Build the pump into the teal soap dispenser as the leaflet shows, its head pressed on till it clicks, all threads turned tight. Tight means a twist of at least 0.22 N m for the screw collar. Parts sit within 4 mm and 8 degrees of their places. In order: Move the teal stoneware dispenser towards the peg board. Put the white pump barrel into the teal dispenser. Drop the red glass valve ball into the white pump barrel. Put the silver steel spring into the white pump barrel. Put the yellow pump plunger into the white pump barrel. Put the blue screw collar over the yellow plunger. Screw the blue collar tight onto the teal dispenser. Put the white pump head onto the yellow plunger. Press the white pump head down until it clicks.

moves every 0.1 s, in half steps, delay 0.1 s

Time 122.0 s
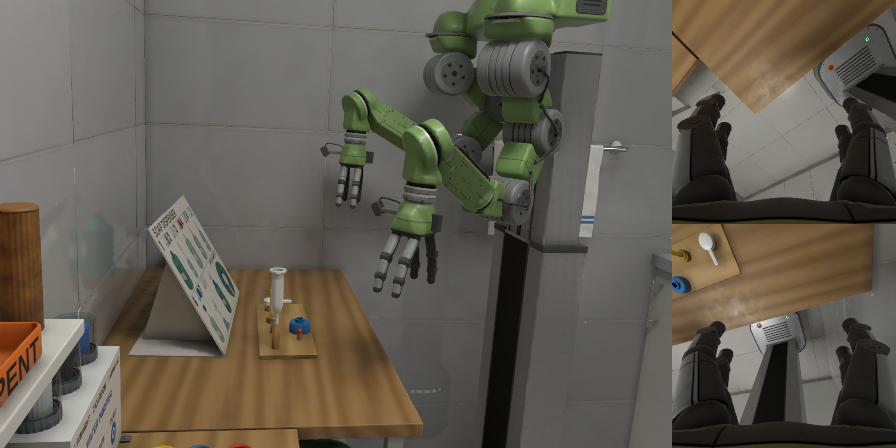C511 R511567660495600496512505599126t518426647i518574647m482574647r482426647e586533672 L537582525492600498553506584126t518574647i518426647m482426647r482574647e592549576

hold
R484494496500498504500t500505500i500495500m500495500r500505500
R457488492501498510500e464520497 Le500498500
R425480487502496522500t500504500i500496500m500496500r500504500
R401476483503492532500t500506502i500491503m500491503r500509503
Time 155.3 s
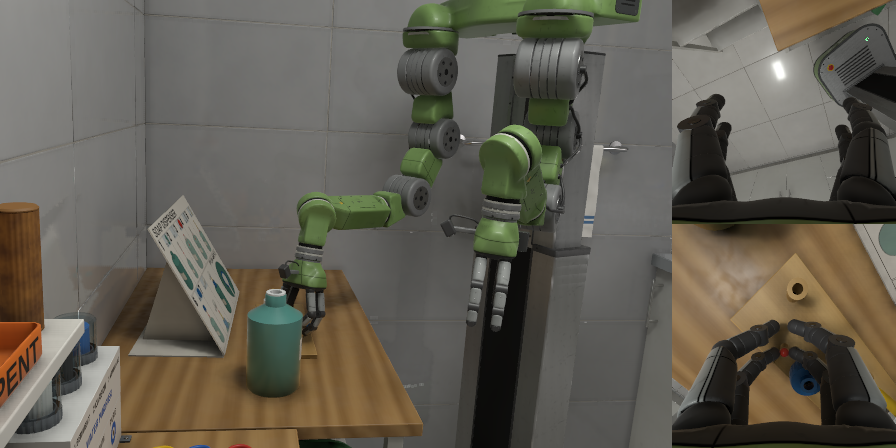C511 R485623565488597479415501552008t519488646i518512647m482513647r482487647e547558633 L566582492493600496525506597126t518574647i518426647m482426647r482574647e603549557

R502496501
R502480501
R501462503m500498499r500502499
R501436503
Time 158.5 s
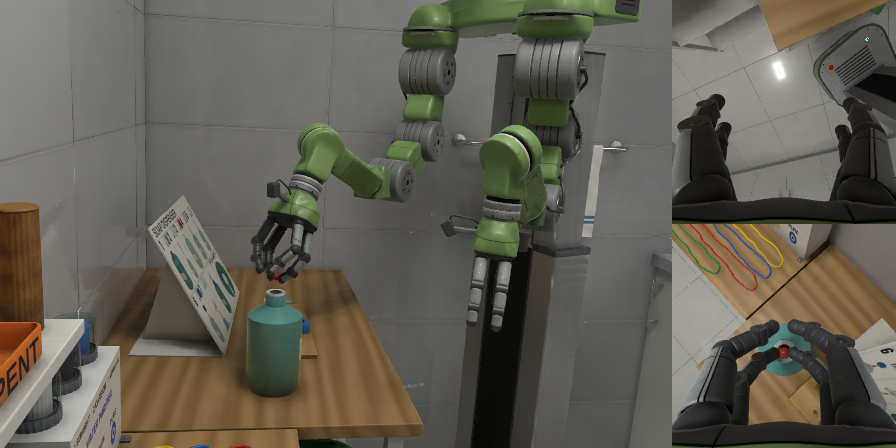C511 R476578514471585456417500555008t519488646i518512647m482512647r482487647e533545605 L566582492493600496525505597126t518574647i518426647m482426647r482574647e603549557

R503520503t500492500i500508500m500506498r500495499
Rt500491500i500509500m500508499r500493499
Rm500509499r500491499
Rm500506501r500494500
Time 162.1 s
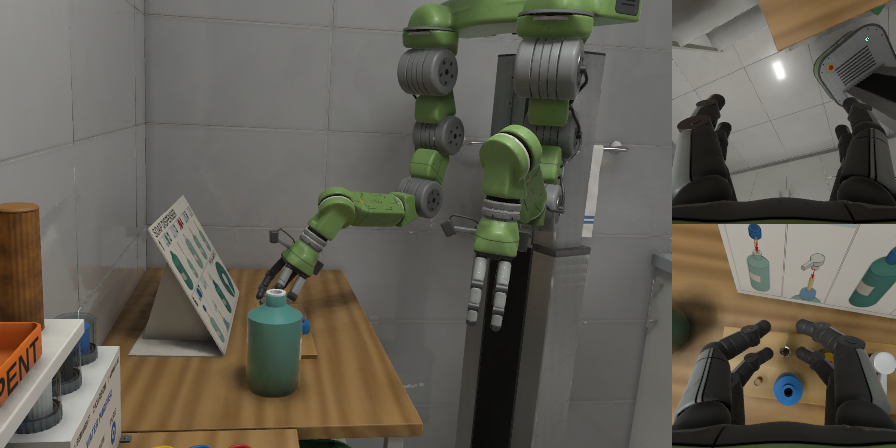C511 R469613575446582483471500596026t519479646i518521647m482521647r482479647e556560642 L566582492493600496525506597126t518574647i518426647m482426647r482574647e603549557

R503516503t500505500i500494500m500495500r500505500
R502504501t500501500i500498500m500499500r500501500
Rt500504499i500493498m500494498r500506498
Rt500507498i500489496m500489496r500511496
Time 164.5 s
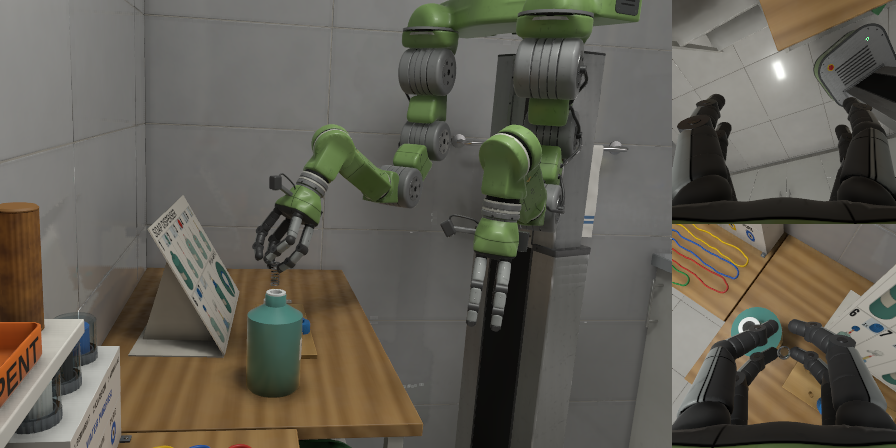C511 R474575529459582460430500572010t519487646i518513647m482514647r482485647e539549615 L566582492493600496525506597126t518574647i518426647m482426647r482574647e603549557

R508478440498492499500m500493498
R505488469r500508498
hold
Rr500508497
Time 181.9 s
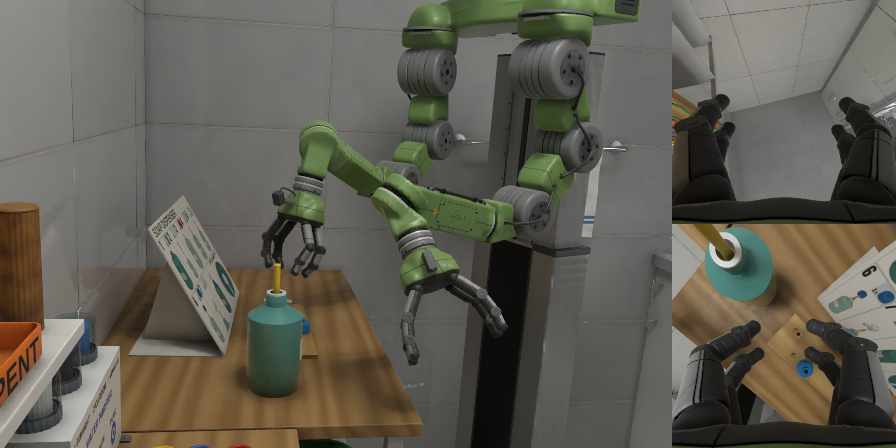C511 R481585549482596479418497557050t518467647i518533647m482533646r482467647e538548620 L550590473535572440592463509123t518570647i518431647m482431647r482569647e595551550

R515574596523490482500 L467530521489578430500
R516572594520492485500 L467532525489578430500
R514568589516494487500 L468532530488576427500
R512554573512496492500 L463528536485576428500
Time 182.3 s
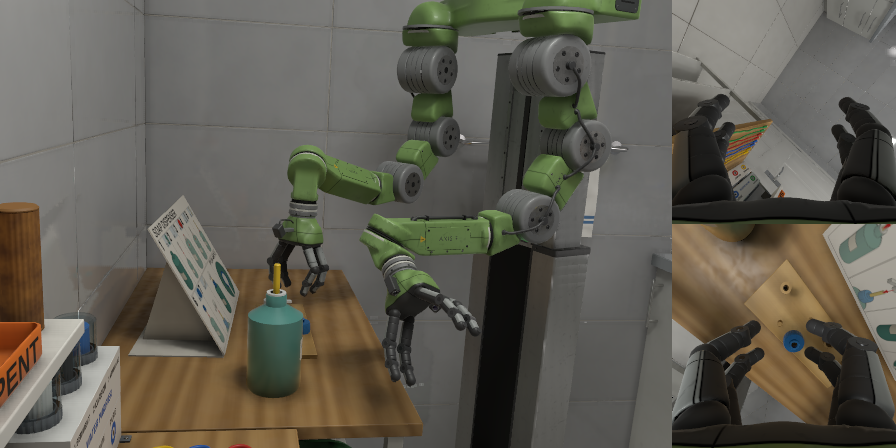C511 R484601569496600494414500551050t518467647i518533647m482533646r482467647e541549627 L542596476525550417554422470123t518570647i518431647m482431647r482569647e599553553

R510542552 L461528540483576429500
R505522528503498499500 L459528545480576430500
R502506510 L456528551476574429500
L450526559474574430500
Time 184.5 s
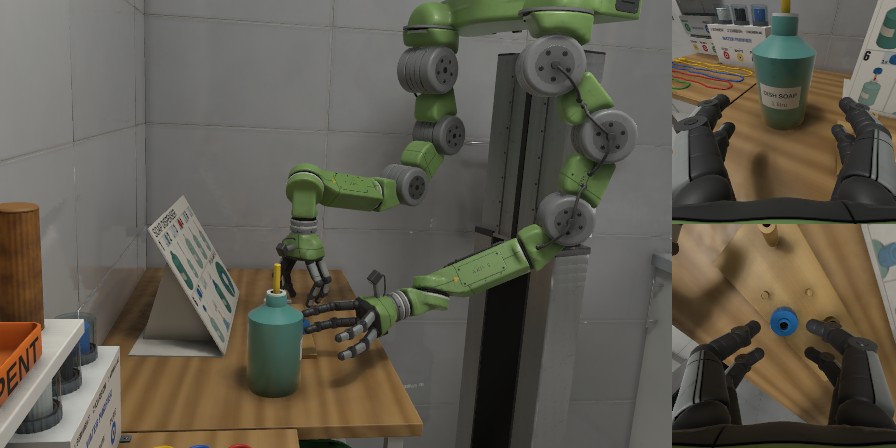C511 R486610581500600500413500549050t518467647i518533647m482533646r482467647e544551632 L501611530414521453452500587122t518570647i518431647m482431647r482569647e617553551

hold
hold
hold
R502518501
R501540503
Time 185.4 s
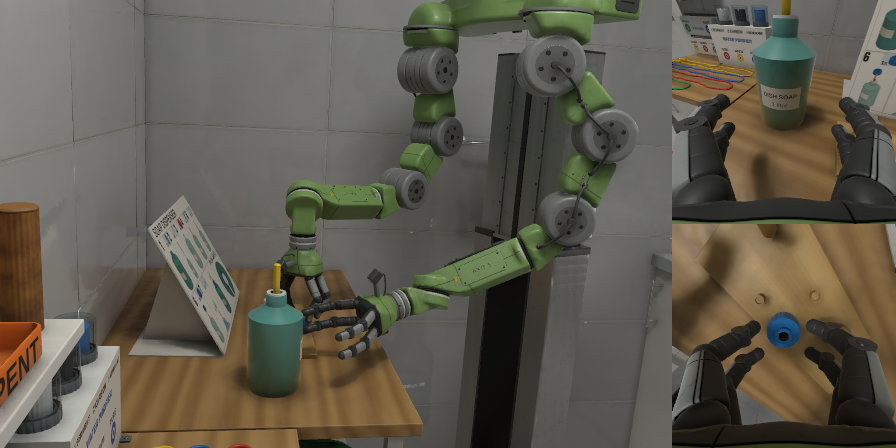C511 R486621581500600500413500549049t518467647i518532647m482533646r482467647e544554631 L501610529414521453452500587122t518570647i518431647m482431647r482569647e617553551

R502518501t500503499i500495499m500495499r500505499
Rt500507498i500489498m500490498r500511498
Rt500501500i500497500m500501500r500501500
Rt500504499i500496499m500496499r500505499
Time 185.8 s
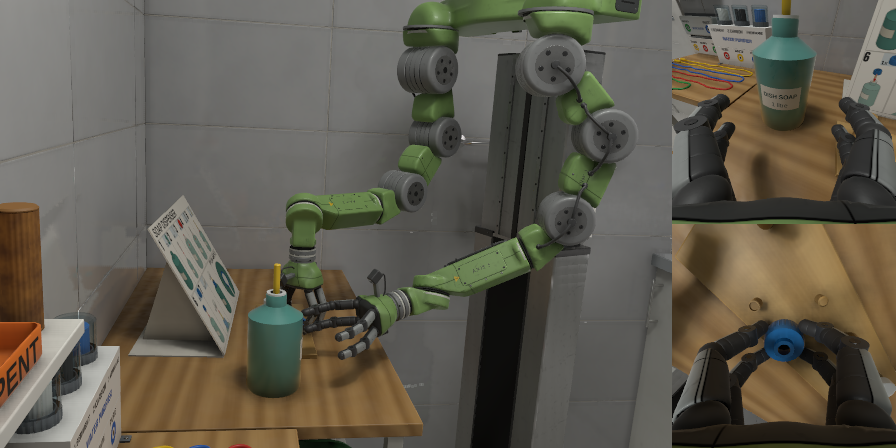C511 R486626581500600500413500549031t518476646i518523646m482524646r482476646e544555631 L501610529414521453452500587122t518570647i518431647m482431647r482569647e617553551

Rt500507499i500491498m500491498r500510498
Rt500508498i500489497m500488497r500512497
Ri500489497
hold
R502496501t500509497i500487495m500487496r500513495 L498500499t500496500i500502500m500503500r500497500
R502478501t500514495i500479492m500480493r500521492 L482504490t500495501i500506502m500506502r500494502
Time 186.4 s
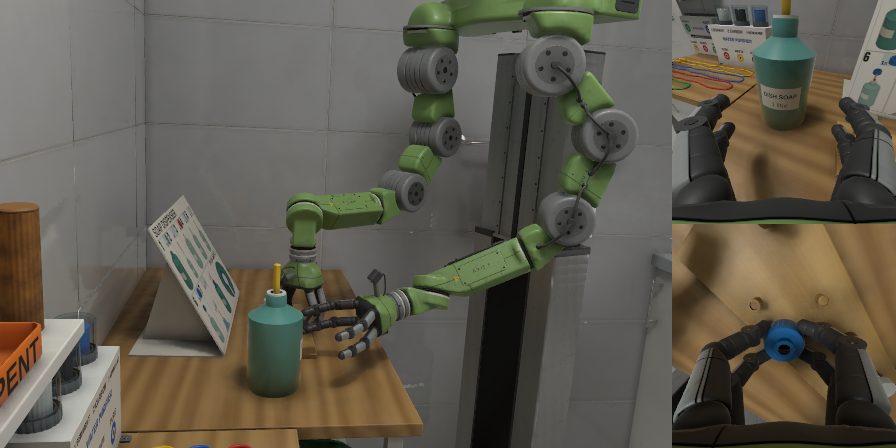C511 R486626581500600500413500549027t518478646i518522646m482522646r482478646e544555631 L501610529414521453452500587122t518570647i518431647m482431647r482569647e617553551

R500454500t500516494i500477491m500478492r500523491 L463510480t500486503i500520504m500520504r500480504
R500424496t500516493i500476490m500476490r500524490e500494500 L444514467t500498501i500504501m500504501r500496501e442510512
R499402487500502500500t500517493m500476490r500525489 L432516460t500489502i500517502m500517502r500483502e429510508
R497390462t499518492i500473488m500474489r500527488e479462473 L430516461t500507498i500491497m500491497r500509497e455508502
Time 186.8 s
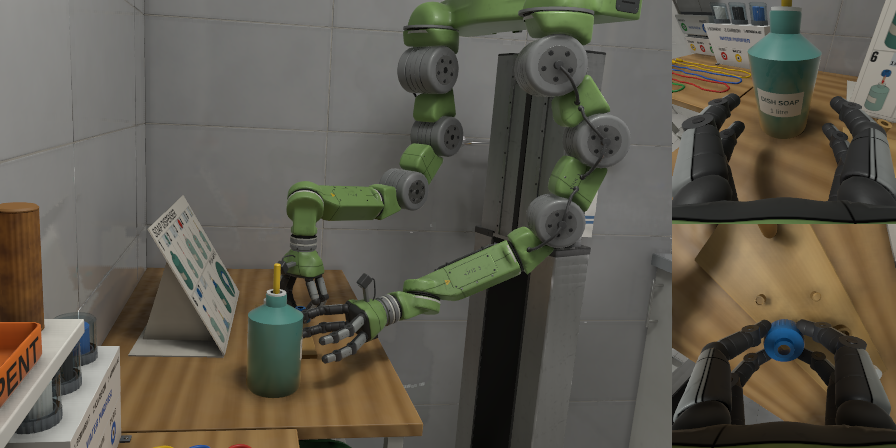C511 R486618581500600499413500549025t519480646i518521646m482522646r482479646e545554632 L494613525414521453452500588100t518559649i518443650m482443650r482557650e610555553

R497392437501502498500t499520491i500470486m500471487r500530486e481470479 L440514468t500506498e437514499
R497396420501502498500 L455512474500500500500e447504497
R496402413m500470486r500530486 L470506483t500496498i500498498m500498498r500502498
R495406406501504498500i500469485 L486502492t500490499i500507499m500507499r500493499
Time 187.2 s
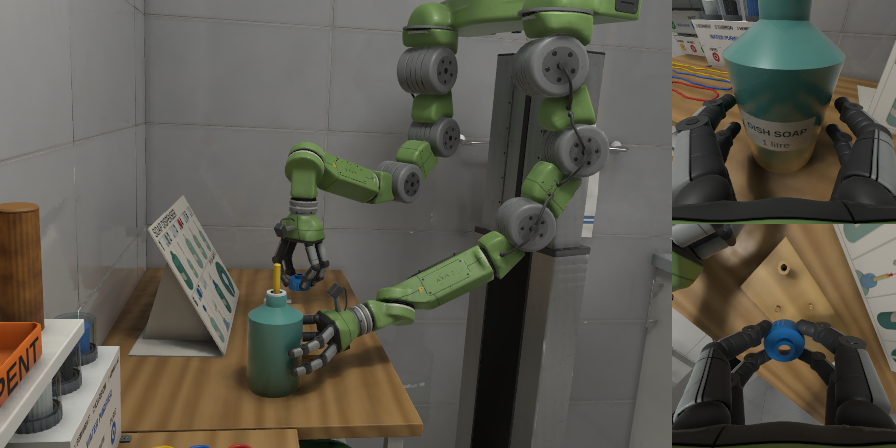C511 R485596570499600499413500550025t519480645i518521646m482521645r482479646e539547624 L481616518414520453452500588113t518565647i518436647m482436647r482564647e597557553

R496414404500504500500 Lt500490500i500511500m500511500r500489500
R495420400t499520491 Lt500496500i500505500m500505500r500495500
R497428396500502500500m500469486r500531485 Lt500500501i500505500m500505500r500495500
R497438392t499521491 L502498501i500508501m500508501r500492501
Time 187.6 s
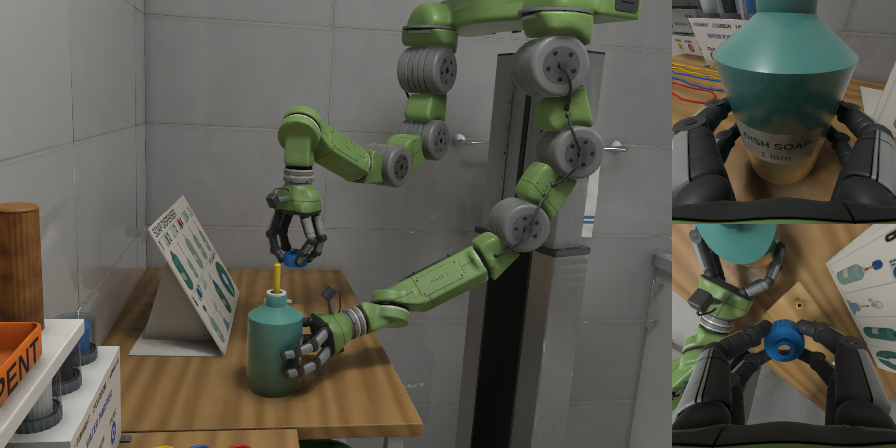C511 R484578549500600500415500552025t519480645i518521645m482521645r482479646e530535608 L479616517414521453452500588096t518555647i518443647m482444647r482556647e595557553

R494446393497502501500 Lt500488501i500525500m500525500r500475500
R494460413497502501500 Lt500476500i500541496m500541496r500459496
R497474436 Lt500472498i500545493m500545493r500453493
R499488467 Lt500473499
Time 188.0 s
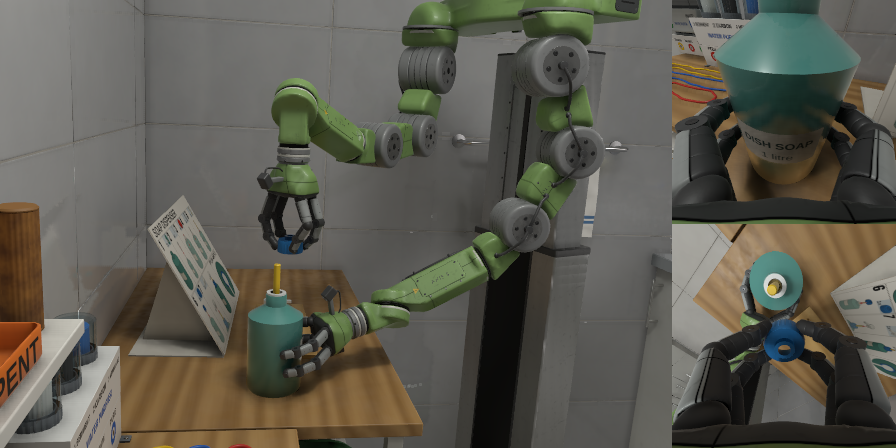C511 R483567528500600500415500553025t519480645i518521645m482521645r482479645e523523591 L479616517414521453452500587092t518555647i518446647m482447647r482555647e595557553

Rt499520491r501530486
R500500504
hold
hold
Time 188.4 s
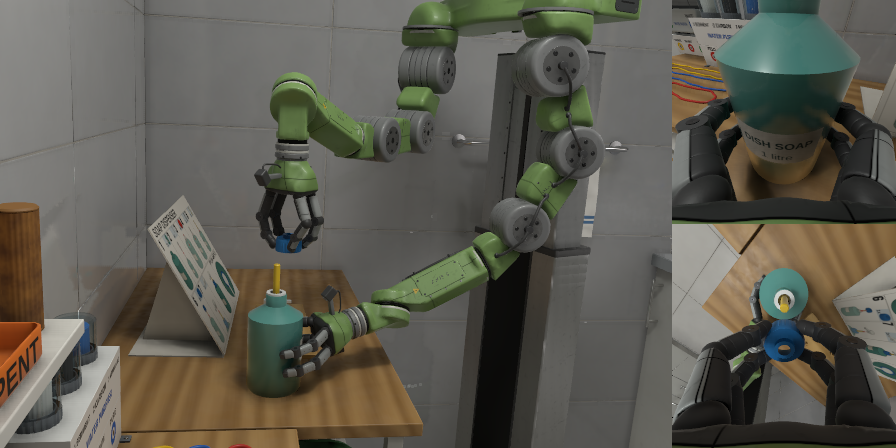C511 R482565523500600500415500553025t519480645i518521645m482521645r482479645e522521587 L479616517414521453452500588092t518554647i518447647m482447647r482555647e595557553

hold
hold
hold
hold
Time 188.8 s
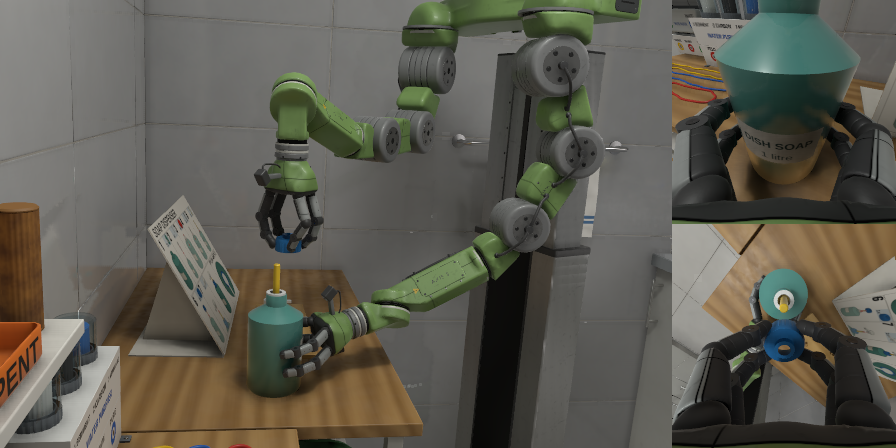C511 R482565523500600500415500553025t519480645i518521645m482521645r482479645e522521587 L479616517414521453452500588092t518554647i518447647m482447647r482555647e595557553

L500498504
hold
hold
hold
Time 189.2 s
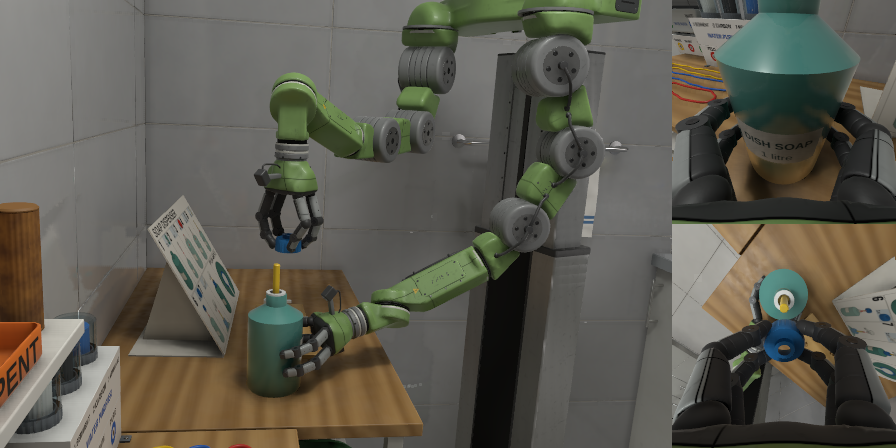C511 R482565523500600500415500553025t519480645i518521645m482521645r482479645e522521587 L479616517414521453452500588092t518554647i518447647m482447647r482554647e595557553

R490502487
R481508472
R479524467
R484540476
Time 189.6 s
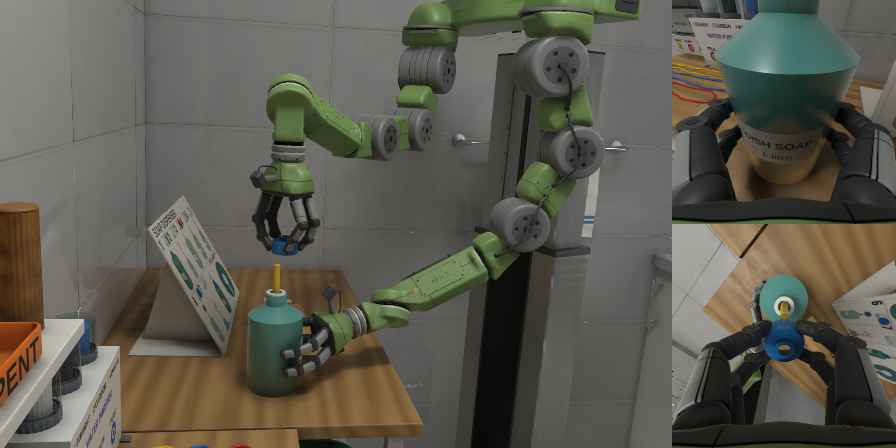C511 R480566520500600500415500553025t519480645i518521645m482521645r482479645e520519585 L479616517414521453452500588092t518554647i518447647m482447647r482555647e595557553

R492542488
R499536497
R501534503
R503534503
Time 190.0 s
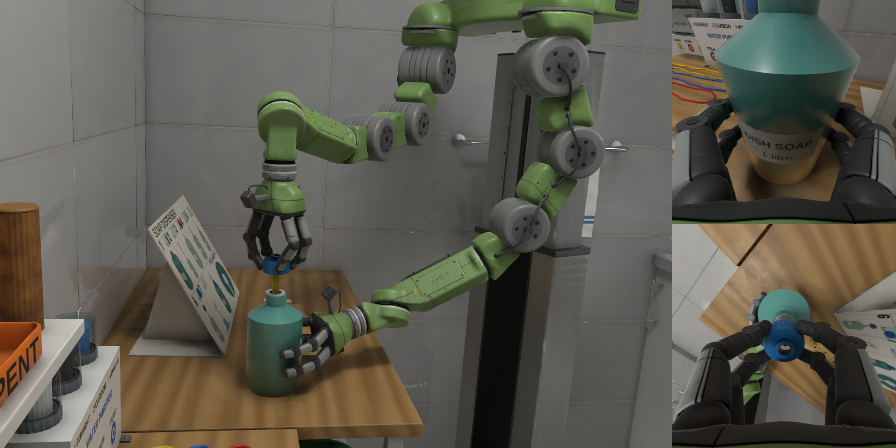C511 R478574516500600500415500553025t519480645i518521645m482521645r482479645e519520582 L479616517414521453452500588092t518554647i518447647m482447647r482555647e595557553

R503532503
R504532502i501469485m501469485r501531485
R502532501i501469485m501469485r501531485
R501530503i501469485m501469485r501531485
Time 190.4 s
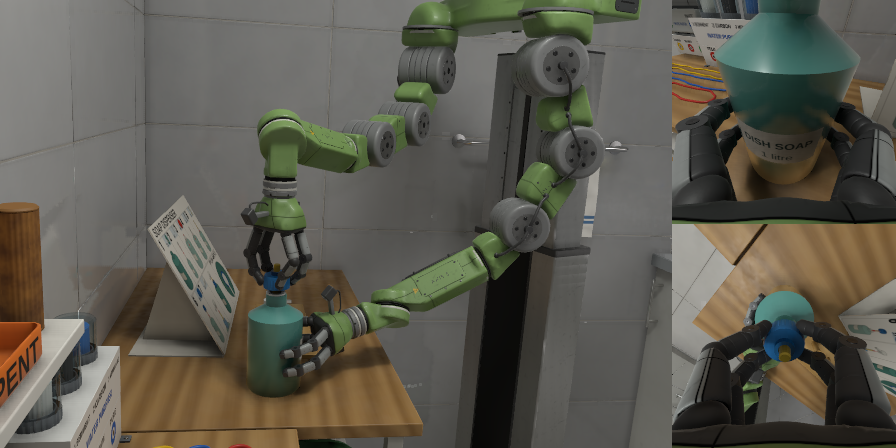C511 R478582517500600500415500553025t519480645i518521645m482521645r482479645e519523582 L479616517414521453452500588092t518554647i518447647m482447647r482555647e595557553

R501518503
Rt499521491i501468485m501469486r501531486
Ri501468484m501469485r501532485
Ri501468484m501468485r501532485
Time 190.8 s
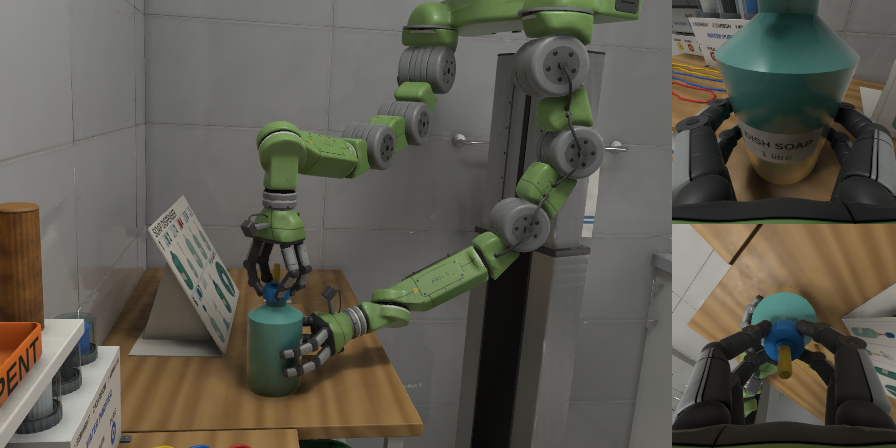C511 R478586517500600500415500553024t519480645i518521645m482521645r482479645e519525582 L479616517414521453452500588092t518554647i518446647m482447647r482554647e595557553

Ri501468484m501469485r501532485
Ri501468485m501469486r501531485
Ri501468485m501469486r501531485
Ri501468485m501469486r501531485
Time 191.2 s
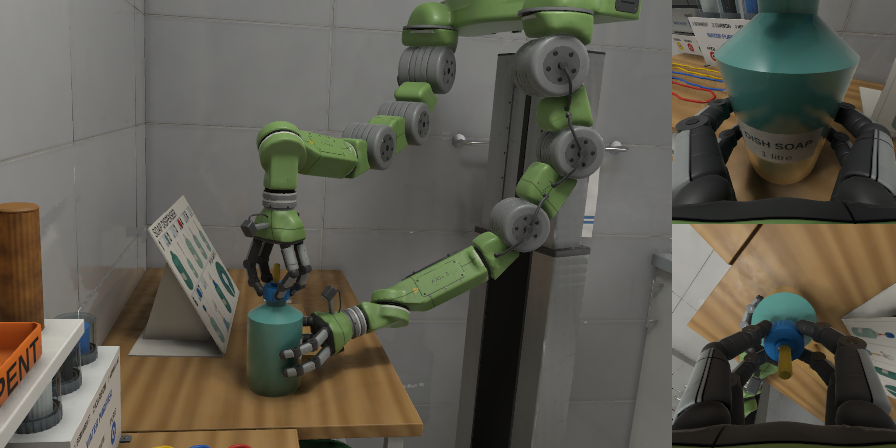C511 R478586517500600500415500553024t519480645i518521645m482521645r482479645e519525582 L479616517414521453452500588092t518554647i518447647m482447647r482555647e595557553

R502500501500508500500t499519492i501471487m501471487r501529487
R502500501500546500500t499517493i501474489m501474489r501526489
R502500501500586500500t499516494i502476490m502476490r502524490
R502500501498608499500t499515495i502477491m502477491r502523491
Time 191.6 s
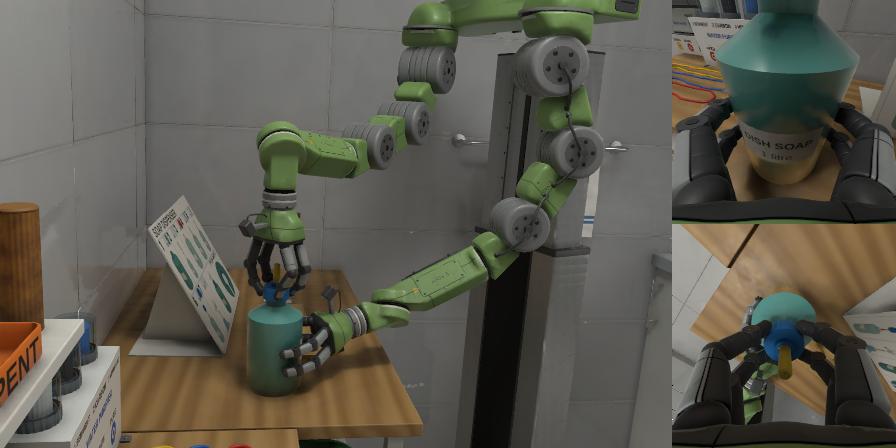C511 R478586517500600500423500564025t519480645i518521645m482521645r482479645e519525582 L479616517414521453452500588092t518554647i518447647m482447647r482555647e595557553

R502500501498614499500t499514495i502478492m502478492r502522492
R504500502500616500500t499513495i502479492m502479492r502521492
R504500502500614500500i502479492m502479492r502520492
R502500501500614500500i502480492m502480492r502520492
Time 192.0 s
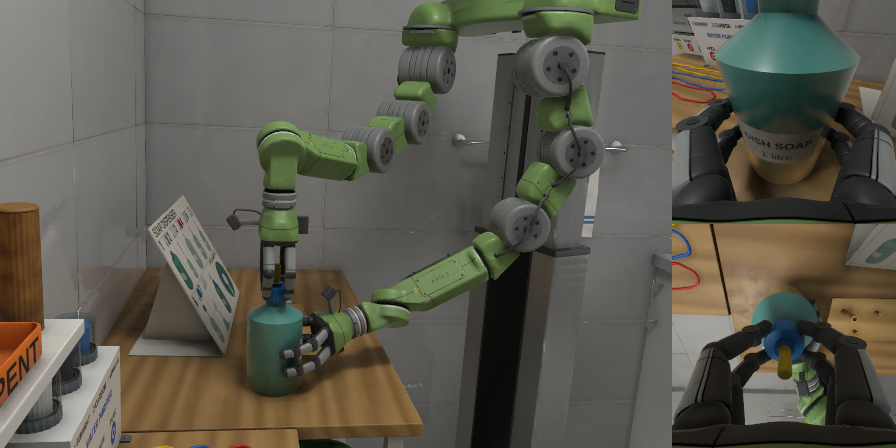C511 R478586517500600500491500600025t519480646i518521646m482522645r482479646e519526583 L479616517414521453452500588092t518554647i518447647m482447647r482555647e595557553

R503500499498614499500i502480493m502480493r502520493
R503500499498616499500i502480493m502480493r502519493
R504502502500614500500t499512496i502480493m502480493r502519493
R502502501501614498500i502480493m502480493r502519493
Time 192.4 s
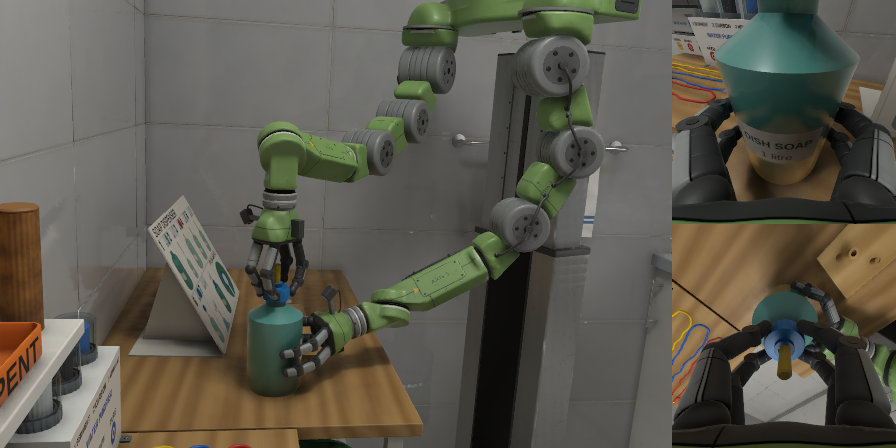C511 R478586517500600499566501575025t519480646i518521646m482522645r482479646e519528583 L479616517414521453452500588092t518554647i518446647m482447647r482554647e595557553

R502502501498614499500i502480493m502480493r502519493
R502502501498614499500i502481493m502480493r502519493
R504502502500614500500i502481493m502480493r502519493
R503502499500614500500i502481493m502480493r502519493
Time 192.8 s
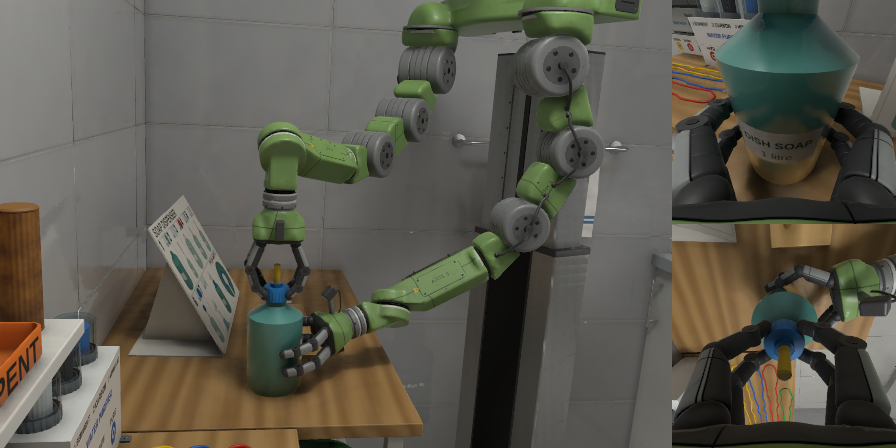C511 R478586517500600499600500504026t519480646i518521646m482522645r482479646e519529583 L479616517414521453452500588092t518554647i518446647m482447647r482554647e595557553

R503502499498616499500i502481493m502480493r502519493
R503502499498616499500i502481493m502481493r502519493
R502502501498614499500i502481493m502481493r502519493
R502502501498614499500t499513495i502481493m502481493r502519493
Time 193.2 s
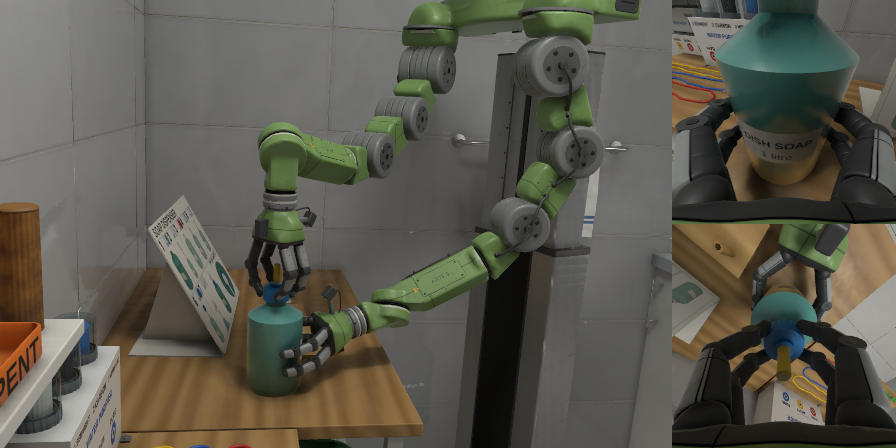C511 R478586517499600500571500430026t519479646i518521645m482521645r482479646e519529582 L479616517414521453452500588092t519554647i518446647m482447647r482554647e595557553

R502502501498614499500i502481493m502481493r502519493
R502502501498616499500i502481493m502481493r502519493
R502502501498608499500t499510497i502485495m502486495r502515495
R502502501500570500500t500503499i501495499m501495499r501505499
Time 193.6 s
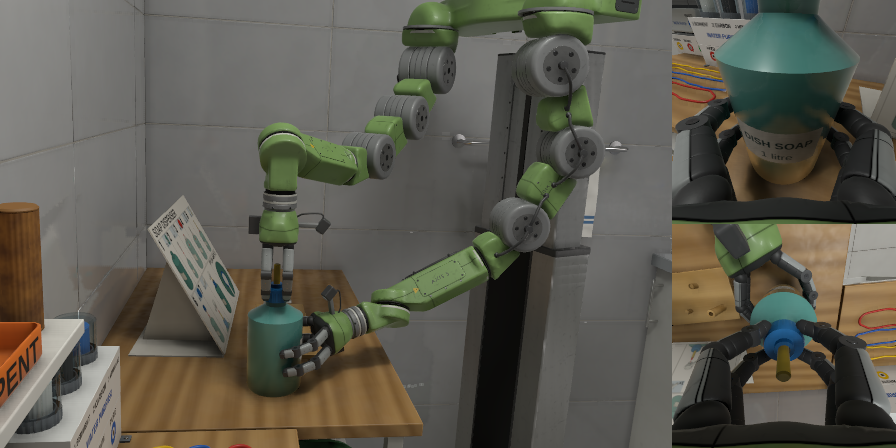C511 R478587517500600500498500400025t519479646i518521645m482521645r482479646e519530582 L479616517414521453452500588092t518554647i518446647m482447647r482554647e595557553

Rt500499500i500501500m500501500r500499500
Rt500499500
R502500501498500499500t500499500i500502500m500502500r500499500
Rt500499500i500503500m500503500r500499500
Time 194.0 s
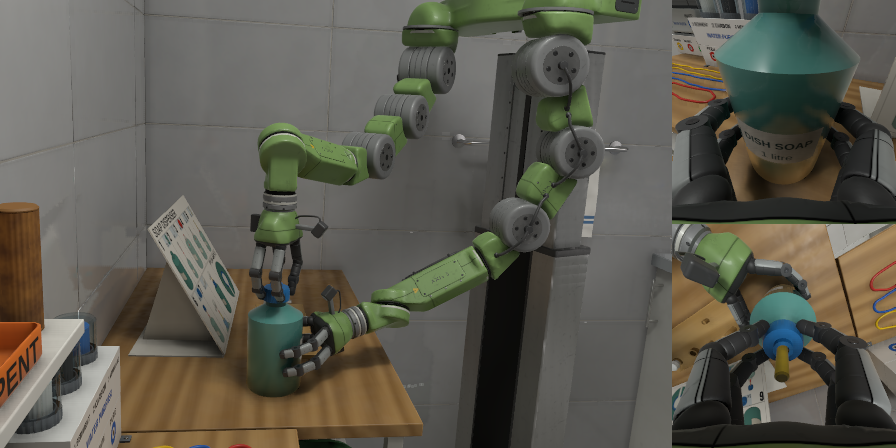C511 R478587517499600500468500405029t519477646i518522646m482522646r482476646e519530582 L479616517414521453452500588092t518554647i518447647m482447647r482555647e595557553

Rt500495500i500507500m500506500r500496500
Rt499494500r500495500
Rt499494500i500505501m500504501r500494500
Rt500498500r500497500
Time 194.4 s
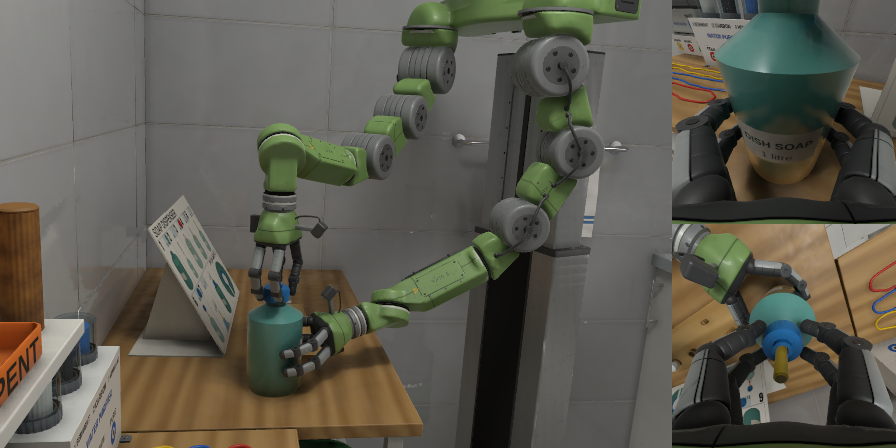C511 R478587516500600500468500405039t519472646i518527646m482527646r482472646e519530582 L479616517414521453452500588092t518554647i518447647m482447647r482555647e595557553

R501498503500494500500
R501498503500456500500m500501500r500501500
R501498503500414500500
R501498503500392500500
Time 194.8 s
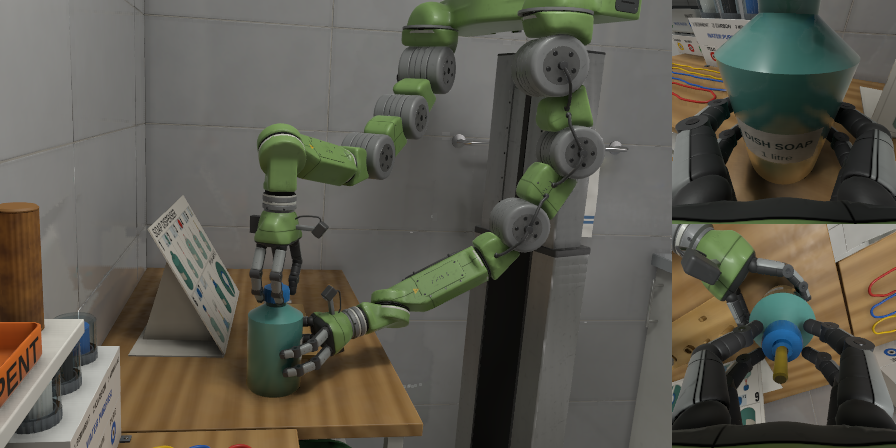C511 R478587516500600500479500402044t519470646i518530647m482529646r482469646e519530582 L479616517414521453452500588092t518554647i518447647m482447647r482554647e595557553

R501498503500386500500
R501498503499386502500
R502500505499386502500
R503498503500388500500
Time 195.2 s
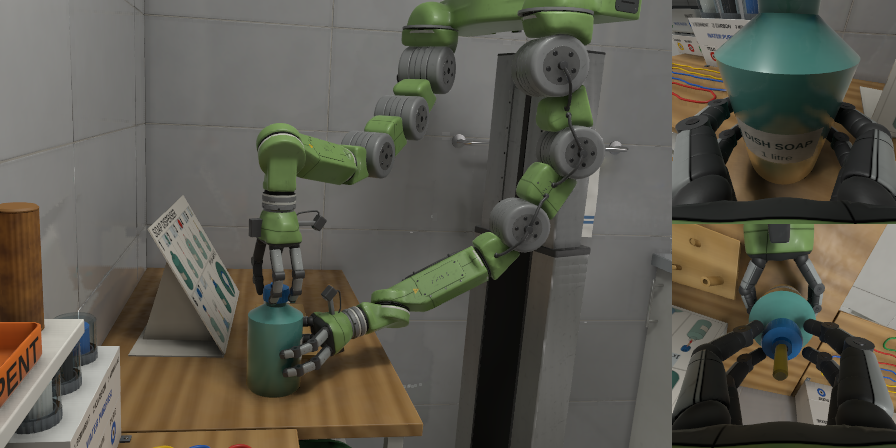C511 R478587516500600500556500417044t519470646i518530647m482530646r482470646e519529582 L479616517414521453452500588092t518554647i518447647m482447647r482554647e595557553

R501498503500388500500
R501498503500386500500
R503500503500386500500
R501498503499386502500
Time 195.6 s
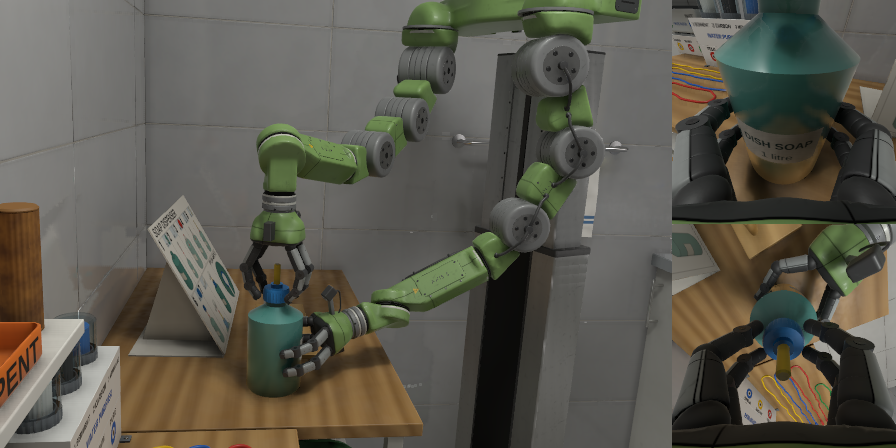C511 R478587516500600500599500483044t519470646i518530647m482530646r482470646e519528582 L479616517414521453452500588092t518554647i518447647m482447647r482554647e595557553

R501498503499388502500
R501498503499388502500
R501498503500386500500
R502498505500386500500e500498500
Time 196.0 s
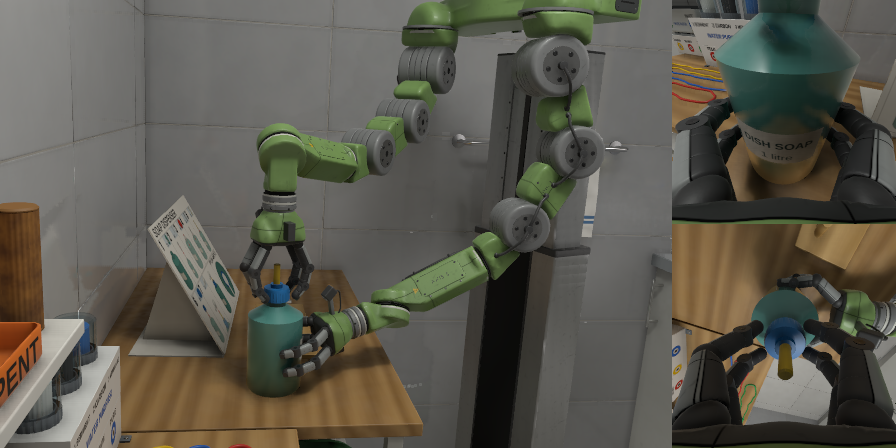C511 R478587516500600499580500560044t519470646i518530647m482530646r482470646e519527582 L479616517414521453452500588092t518554647i518447647m482447647r482554647e595557553

R501498503500388500500
R501500503499388502500
R501496503499386502500
R503498503500386500500
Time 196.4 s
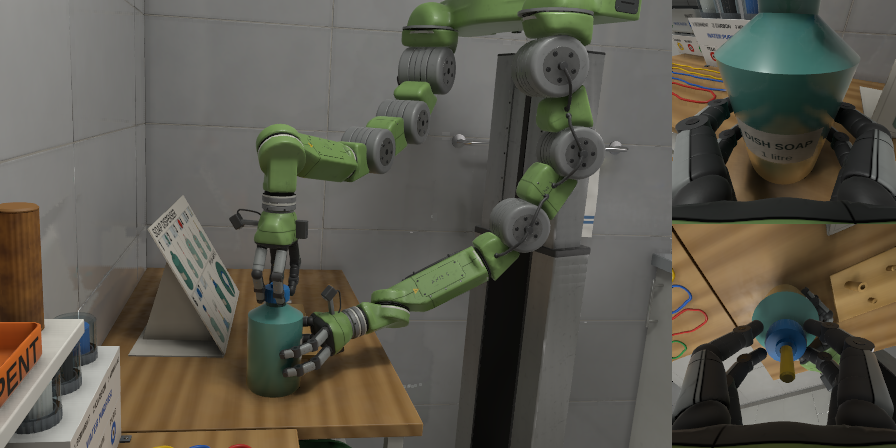C511 R478587516500600500512500599044t519470646i518530647m482530646r482470646e519526582 L479616517414521453452500588092t518554647i518447647m482447647r482554647e595557553

R501498503500386500500
R501498503500388500500
R501498503499396502500
R501498503499432502500
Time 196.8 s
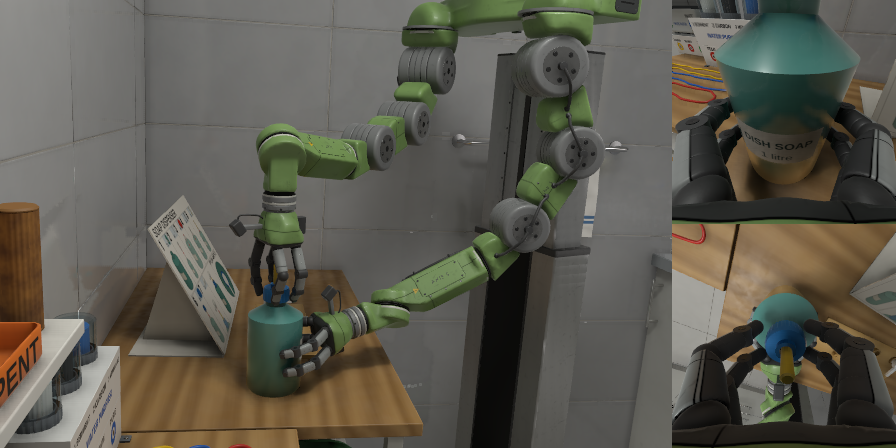C511 R478587516500600500435500576044t519470646i518530647m482530646r482470646e519525582 L479616517414521453452500588092t518554647i518447647m482447647r482554647e595557553

R502500505500472500500
hold
R501498503
hold
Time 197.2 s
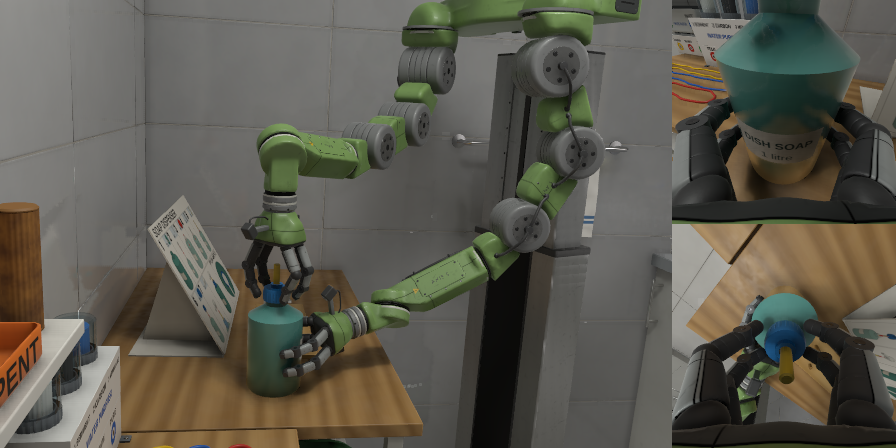C511 R478587516500600500415500553044t519470646i518530647m482530646r482470646e519524583 L479616517414521453452500588092t518554647i518447647m482447647r482554647e595557553

R501498503
R502498505
Rt500502500i500497500m500498500r500502500
R500498504t500504500i500495500m500495500r500504500
Rt500504500i500495500r500504500
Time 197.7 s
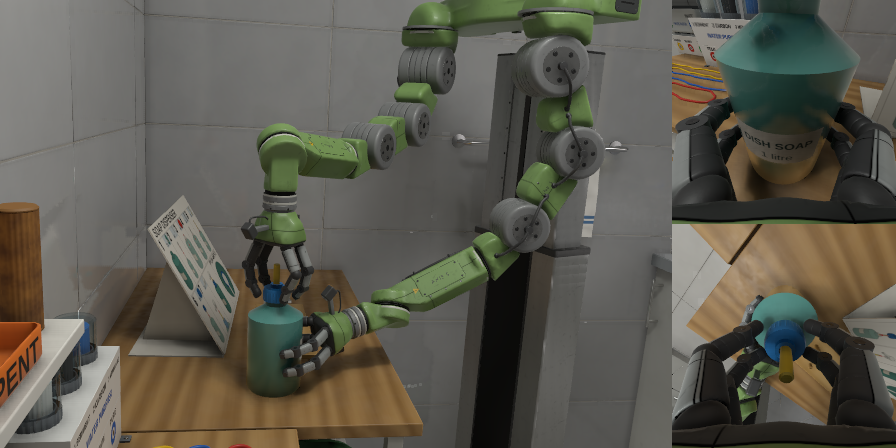C511 R478587517500600500415500553043t519470646i518529647m482530646r482470646e519524583 L479616517414521453452500588092t518554647i518447647m482447647r482554647e595557553

Rt500504500i500495500m500496500r500504500
Rt500504500i500495500m500496500r500504500
Rt500504500m500496500r500504500
Rt499500500i500498500m500499500r500501500
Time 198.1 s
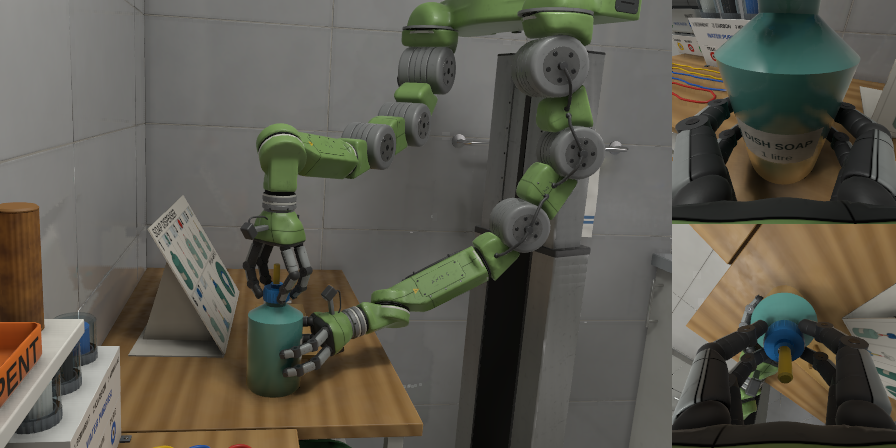C511 R478587517500600500415500553032t519476646i518524647m482525646r482475646e519524583 L479616517414521453452500588092t518554647i518447647m482447647r482554647e595557553

Rt500503499i500492497m500493498r500507498
Rt500509497i500484494m500485495r500515495
Rt500514495i500478491m500479492r500521492
R503498503500508500500i500480493r500520493
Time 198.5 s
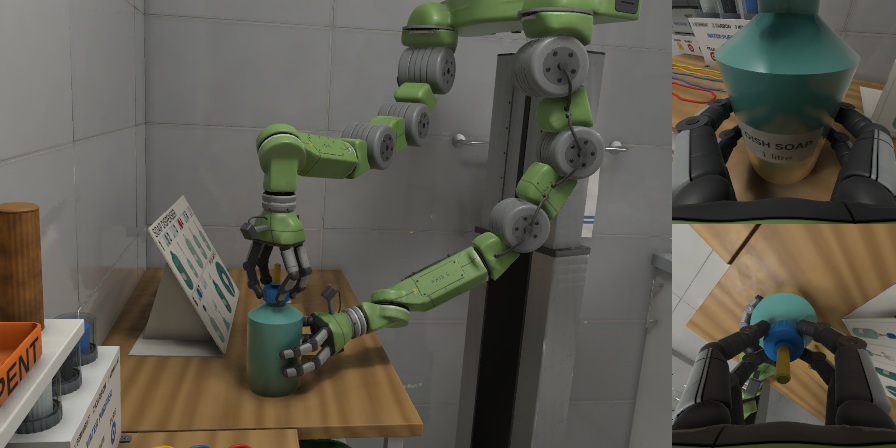C511 R478587517500600500416500553027t519478646i518521646m482522646r482478646e519524583 L479616517414521453452500588092t518554647i518447647m482447647r482554647e595557553

R503498503500544500500m500481493
R503498503500586500500
R503498503500608500500
R503498503500614500500
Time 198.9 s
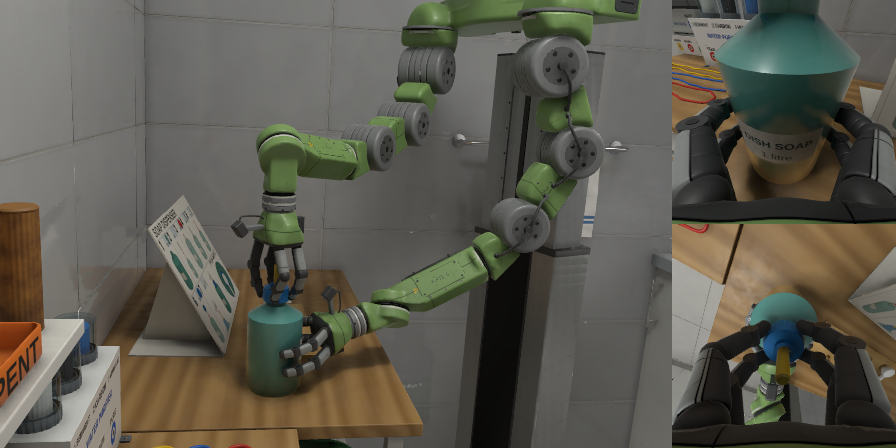C511 R478587517500600500444500583026t519479645i518521646m482522646r482478645e519525583 L479616517414521453452500588092t518554647i518447647m482447647r482554647e595557553

R504498502498614499500
R502498501498612499500
R503498503500614500500
R503498503500614500500
